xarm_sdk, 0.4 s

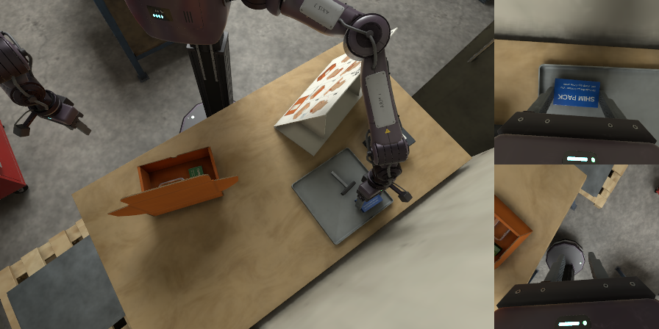R 433 -273 1072, 0 0 -100, -18 -98 0, 45. L 478 692 899, 24 20 -95, 64 -77 0, 84. Base. Camera 713 288 1786, -32 -4 -95, -15 99 1
right.set_servo_cartesian([433.1, -273.4, 1071.9, -180.0, 0.2, -10.3])
right.set_gripper_position(346)
left.set_servo_cartesian([477.7, 692.2, 899.3, 179.8, -18.3, 39.9])
left.set_gripper_position(651)
base.move(0.0, 0.0, 0.0)

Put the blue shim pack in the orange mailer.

right.set_servo_cartesian([433.2, -273.5, 1071.8, -179.9, 0.2, -10.3])
left.set_servo_cartesian([474.5, 687.7, 912.6, 179.8, -18.2, 39.9])
left.set_gripper_position(558)
base.move(0.1, 0.0, 0.0)
